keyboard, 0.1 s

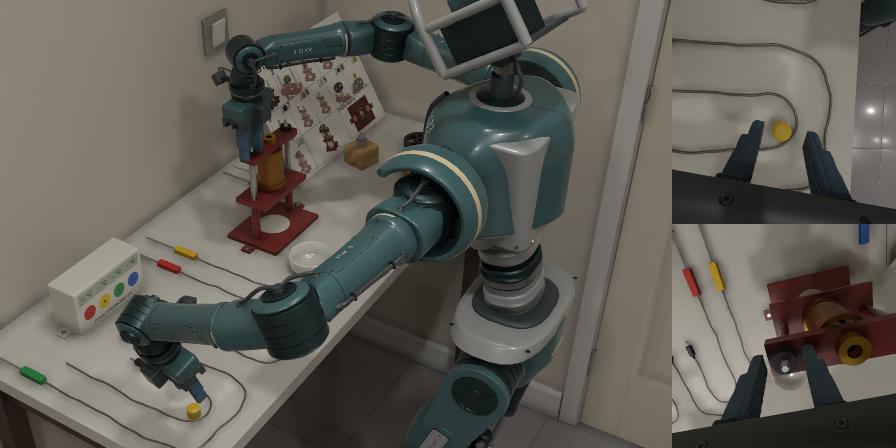R -174 939 1608, 0 100 0, 52 0 86, 36. L -249 1107 1105, 23 94 25, 75 0 -66, 40. Base. Camera 2021, 0 57 82, 100 0 0

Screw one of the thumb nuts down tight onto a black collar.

R> r6
